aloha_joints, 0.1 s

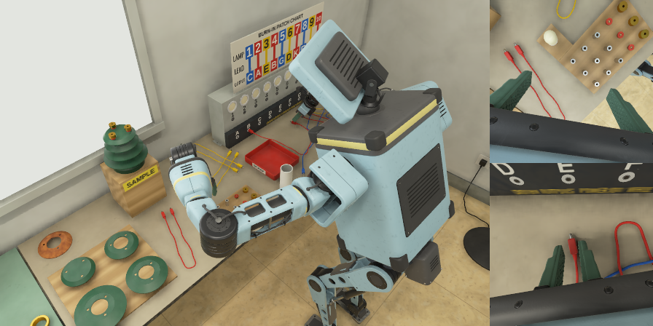R joints 74 46 -56 88 53 -62 20, 629 -303 42, 49 14 -86, 27 -96 0, 22. L joints 134 83 -106 109 101 -81 -33, 440 434 207, 12 -20 -97, -85 -53 1, 110. Torso joints 426. Base. Camera -359 894 1163, 56 -48 -68, -67 -74 -3
[2.339, 1.454, -1.849, 1.894, 1.764, -1.419, -0.577, 1.00, 1.283, 0.810, -0.970, 1.538, 0.928, -1.086, 0.345, 0.20, 0.426, 0.000, 0.000, 0.000]

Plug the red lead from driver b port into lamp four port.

[2.339, 1.454, -1.849, 1.894, 1.764, -1.420, -0.577, 1.00, 1.263, 0.789, -0.977, 1.497, 0.913, -1.049, 0.328, 0.20, 0.426, 0.000, 0.000, 0.000]
